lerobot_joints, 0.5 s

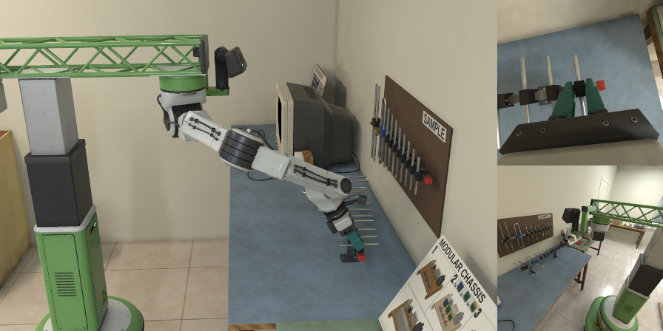R joints 66 94 -118 96 -115 34 46, 865 -170 129, 54 2 -84, 3 -100 0, 23. Torso joints 472. Base. Camera 540 -1680 978, -1 93 -36, 100 0 -2
{"j1.pos": 65.7, "j2.pos": 93.8, "j3.pos": -118.4, "j4.pos": 96.0, "j5.pos": -115.3, "j6.pos": 34.4, "j7.pos": 45.8, "grip.pos": 25, "t1.pos": 471.6, "forward.pos": 0.0, "left.pos": 0.0, "turn_left.pos": 0.0}

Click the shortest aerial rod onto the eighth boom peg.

{"j1.pos": 65.8, "j2.pos": 94.5, "j3.pos": -118.0, "j4.pos": 96.3, "j5.pos": -114.3, "j6.pos": 34.6, "j7.pos": 45.3, "grip.pos": 9, "t1.pos": 471.6, "forward.pos": 0.0, "left.pos": 0.0, "turn_left.pos": 0.0}
